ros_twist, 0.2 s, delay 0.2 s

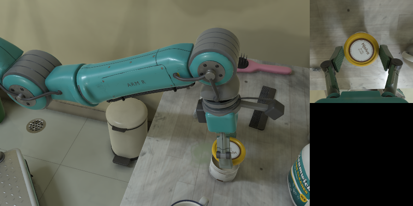R 880 -582 93, 18 -18 -97, -71 -71 0, 71. Camera 559 -840 619, 34 61 -72, 87 -49 0

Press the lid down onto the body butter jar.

twist: {linear: {x: 0.004, y: 0.003, z: -0.059}, angular: {x: 0.00, y: 0.00, z: 0.00}}
gripper: {position: 0.061}
